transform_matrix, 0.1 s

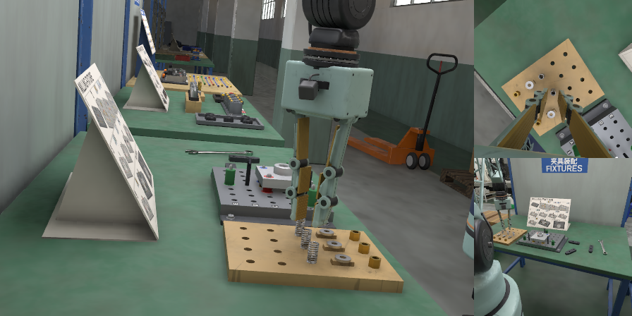R 706 436 79, 0 0 -100, 71 -71 0, 29. Camera 944 1317 351, -12 -97 -22, -99 10 10
matrix: 0.706 0.708 0.001 0.706 0.708 -0.706 0.004 0.436 0.004 -0.002 -1.000 0.079; gripper: 0.029

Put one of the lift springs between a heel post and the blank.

matrix: 0.706 0.708 0.000 0.706 0.708 -0.706 0.004 0.435 0.003 -0.003 -1.000 0.062
